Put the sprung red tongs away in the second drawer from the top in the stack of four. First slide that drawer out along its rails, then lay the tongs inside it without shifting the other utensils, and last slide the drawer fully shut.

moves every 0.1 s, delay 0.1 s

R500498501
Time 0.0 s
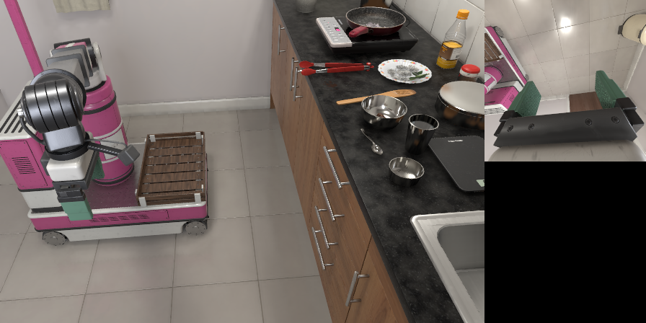C540 R428626376500600500510500400094e419585398

R504501504
R509506509500500500497
R517514517501501499500
R525522524502503498497
R531527530504505497500
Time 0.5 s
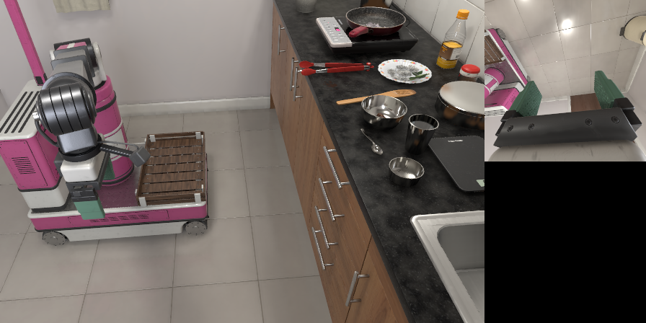C540 R432629379501600501509501400091e422588401

R534530533505507496497
R536531535507510494500
R536531535509512492500
R537530535510513492500
R537531534511513492495
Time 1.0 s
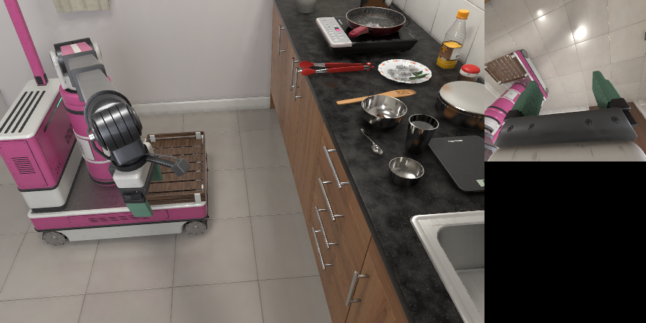C540 R451647397512599512493513401085e433603412

R537531534511513491500
R537531534510514491497
R537531535510514491500
R536530534510513491500
R537530534511513491500
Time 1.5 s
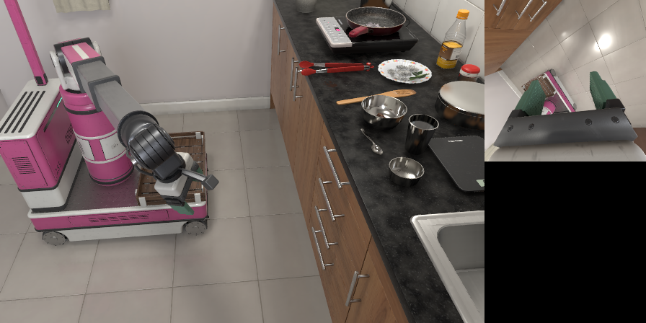C540 R470664414531592524473533410077e442622422

R537529533511513492495
R536530533510513492500
R536530533510513491500
R536530534510514491500
R536530532510514491495
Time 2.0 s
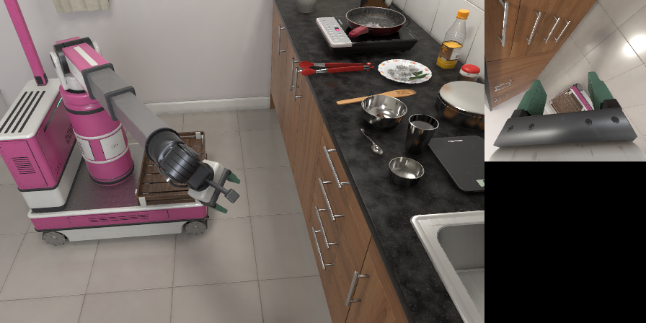C540 R490680431551580531460554426072e450642435

R537530533510513492500
R537530532510513492497
R537530533510513491500
R536530532510514491497
R536530532510514492500
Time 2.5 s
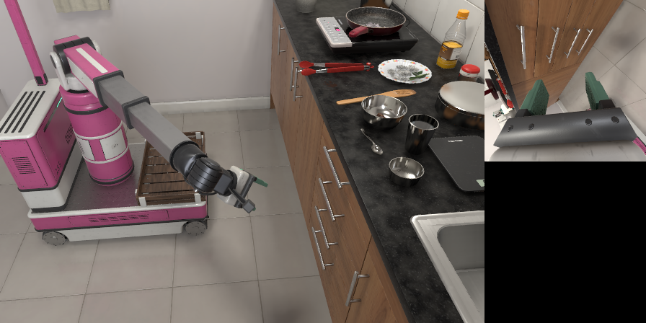C540 R509697448570565530454572448061e459663451

R536530532510513492500
R536530531510513491500
R535530531510514491495
R535529532510514492500
R535530531510513492497
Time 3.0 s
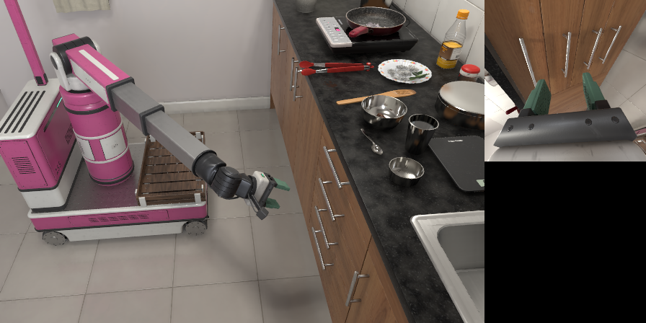C540 R526712462583550523456585471056e468685469

R536531531509512492500
R535530531508511493500
R533529531506508495500
R532528530504506496497
R527523524
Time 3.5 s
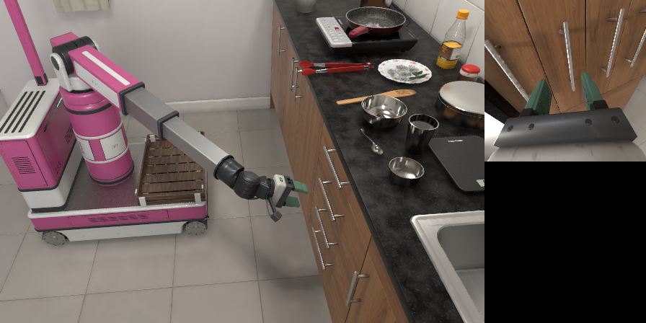C540 R546729479593536511465593495050e481706489

R519517518501501499500
R510509510
R504503505500500500500
hold
hold
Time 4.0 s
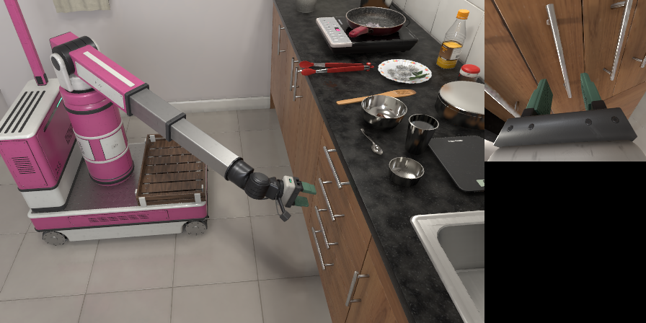C540 R553736486594534509466594497050e488715496

hold
hold
R500498500
R500497500
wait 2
R501499501500500500497
R505500501
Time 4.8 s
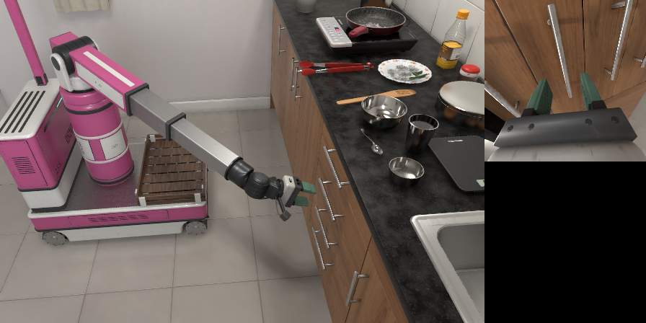C540 R553736485594534509466594497050e488714496

R512502501
R522505501500500500495
R530508502500500500491
R531509503
R527508504
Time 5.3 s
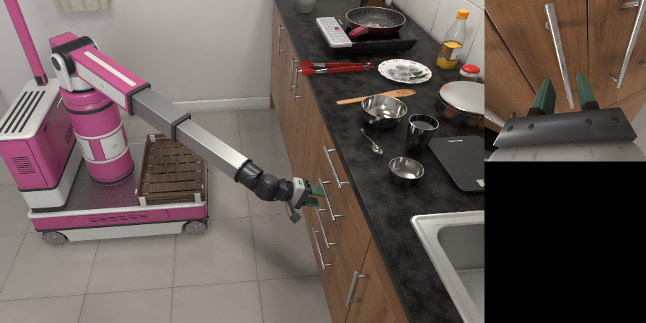C540 R561738486594534509466594497038e496716496

R520506503
R514504502
R507501501
R502500501500500500497
R500499501500500500462
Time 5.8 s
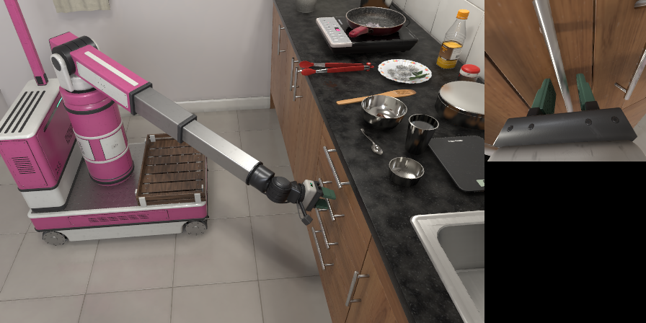C540 R571741486594534509466594497038e505720496

hold
hold
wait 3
R495498500
R488498500
R477498498
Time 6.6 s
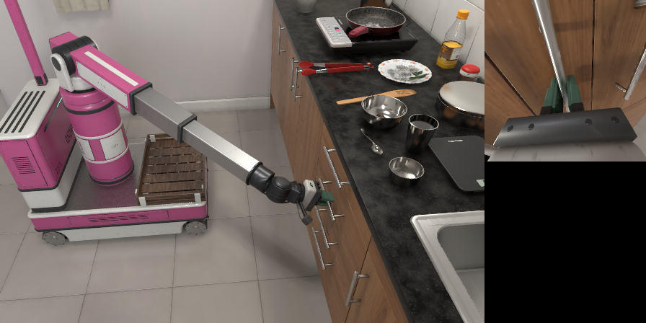C540 R571742486594534509466594497012e505720496

R466498497
R454498496
R448498495
R445498495
R445498495
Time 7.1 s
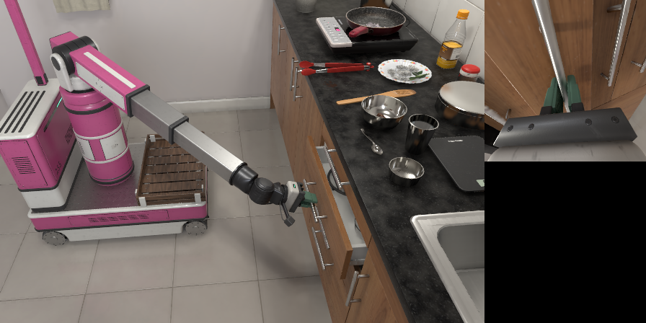C540 R554742485594534509466594497012e489720495

R445498495
R445498495
R445498495
R446498495
R446498495
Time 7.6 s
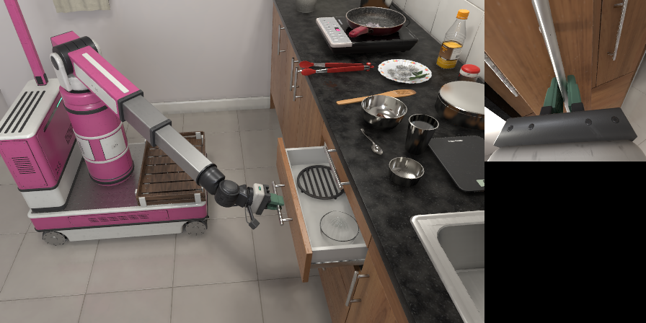C540 R526742482594534509466594497012e462719494

R446498495
R446498495
R447498496
R447498496
R447498496
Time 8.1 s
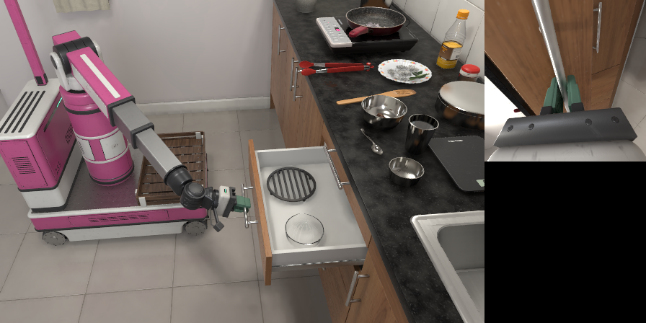C540 R498742479594534510466594497012e436719493

R447498496
R447498496
R452498496
R458498497
R468498498
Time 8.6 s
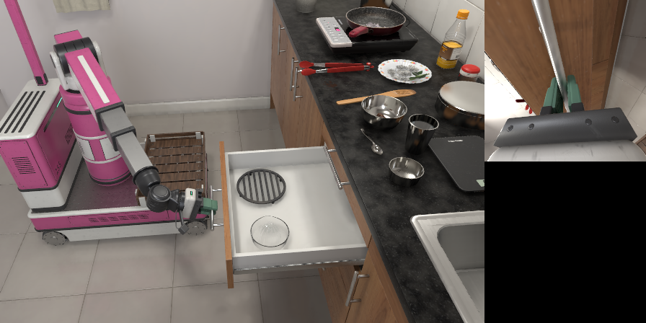C540 R471742477594534510467594497012e411718492

R476498499
R486498500
R492499501500501501538
R497499501
hold
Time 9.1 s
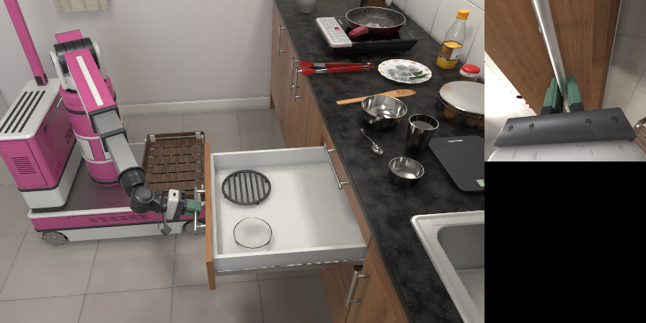C540 R459742476594534510466594497012e401718492

hold
hold
hold
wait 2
R502499501
hold
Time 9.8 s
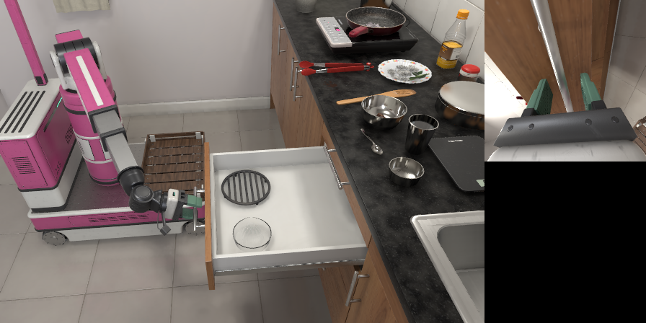C540 R459742476593534509466594497050e401718492

hold
hold
R492496500
R484491500
R474482502
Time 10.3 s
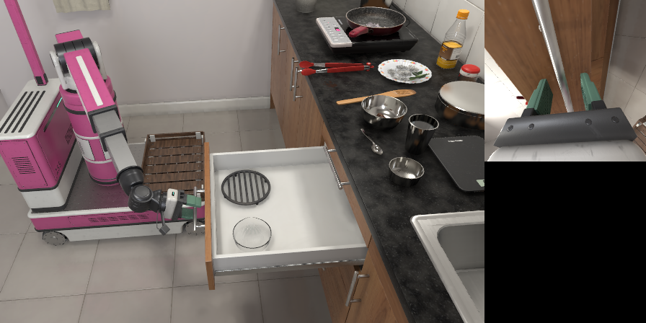C540 R457741476593534509466594497050e400718492

R470473506
R478463517498498501500
R491455527497497502500
R503454532496495503500
R510455534495493504500
